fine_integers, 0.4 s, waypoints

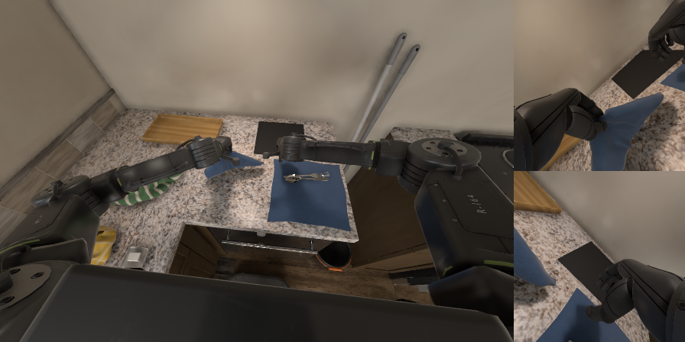R 591 -39 1012, 12 2 -99, 99 9 12, 35, tips 12 16 104, 18 63 105, 3 63 105, -10 63 102, -23 66 92. L 534 155 1058, 20 -1 -98, -98 3 -20, 0, tips 13 -38 103, 17 -49 105, 4 -46 104, -11 -43 102, -23 -44 92. Base. Head 6 54. Camera 127 8 1541, 58 6 -81, 10 -100 0
59053,-3940,101201,20631,22595,1414,3462,1236,1599,10423,1760,6317,10520,325,6324,10533,-1045,6336,10235,-2307,6552,9213,53414,15495,105805,-20871,21452,-2266,0,1302,-3764,10272,1712,-4882,10523,405,-4639,10445,-1092,-4262,10192,-2305,-4443,9167,0,0,0,998,9484

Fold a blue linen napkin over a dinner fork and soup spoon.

59043,-3935,101207,20629,22594,1414,3485,1254,1635,10426,1756,6286,10518,329,6290,10528,-1042,6345,10233,-2301,6507,9211,53404,15495,105837,-20870,21452,-2264,0,1560,-5799,9167,1676,-3467,9901,423,-4040,10141,-1090,-4315,10189,-2288,-4505,9167,-8,-1,0,997,9484
